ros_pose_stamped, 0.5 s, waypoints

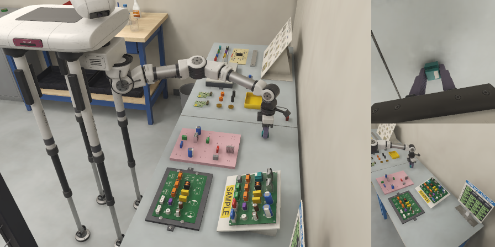R 922 31 5, 0 -1 -100, 9 -100 1, 29. Base. Camera 885 -1240 952, -22 78 -58, 97 24 -4
pose: {position: {x: 0.9221, y: 0.0312, z: 0.0053}, orientation: {x: 0.999, y: 0.046, z: -0.001, w: 0.004}}
gripper: {position: 0.0287}
base: {forward: 0.0000, left: 0.0000, turn_left: 0.000}

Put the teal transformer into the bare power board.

pose: {position: {x: 0.9180, y: 0.0266, z: 0.0338}, orientation: {x: 0.999, y: 0.035, z: -0.001, w: 0.004}}
gripper: {position: 0.0174}
